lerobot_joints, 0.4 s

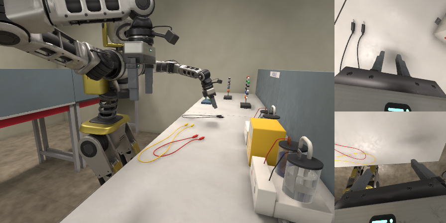R joints 34 108 -13 126 -65 98 -150, 271 -379 287, 0 0 -100, 0 -100 0, 110. L joints 89 64 -99 101 -110 66 -128, 513 334 115, 37 6 -93, 15 -99 0, 32. Torso joints 407. Base. Camera 426 -839 350, -18 95 -23, 98 19 0
{"right_j1.pos": 34.1, "right_j2.pos": 108.0, "right_j3.pos": -13.1, "right_j4.pos": 125.9, "right_j5.pos": -64.7, "right_j6.pos": 98.5, "right_j7.pos": -149.6, "right_grip.pos": 100, "left_j1.pos": 88.9, "left_j2.pos": 63.7, "left_j3.pos": -98.6, "left_j4.pos": 101.5, "left_j5.pos": -109.9, "left_j6.pos": 66.4, "left_j7.pos": -128.1, "left_grip.pos": 29, "t1.pos": 407.3, "forward.pos": 0.0, "left.pos": 0.0, "turn_left.pos": 0.0}

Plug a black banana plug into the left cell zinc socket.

{"right_j1.pos": 34.1, "right_j2.pos": 108.0, "right_j3.pos": -13.2, "right_j4.pos": 125.9, "right_j5.pos": -64.7, "right_j6.pos": 98.5, "right_j7.pos": -149.6, "right_grip.pos": 100, "left_j1.pos": 82.3, "left_j2.pos": 68.0, "left_j3.pos": -98.5, "left_j4.pos": 87.4, "left_j5.pos": -110.4, "left_j6.pos": 51.3, "left_j7.pos": -140.5, "left_grip.pos": 29, "t1.pos": 407.3, "forward.pos": 0.0, "left.pos": 0.0, "turn_left.pos": 0.0}
